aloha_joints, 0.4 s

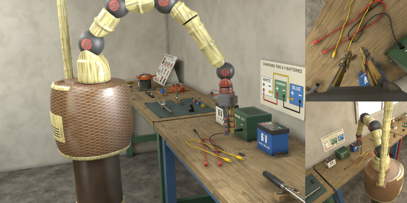R joints 46 41 37 69 0 31 18, 482 -465 108, 2 -2 -100, 90 44 1, 31. Torso joints 429. Base. Camera -697 -1695 643, 52 83 -22, 84 -54 -6
[0.800, 0.717, 0.651, 1.198, -0.003, 0.542, 0.313, 0.24, 0.429, 0.000, 0.000, 0.000]

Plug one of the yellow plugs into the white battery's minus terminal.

[0.895, 0.737, 0.652, 1.187, -0.038, 0.539, 0.527, 0.24, 0.429, 0.000, 0.000, 0.000]
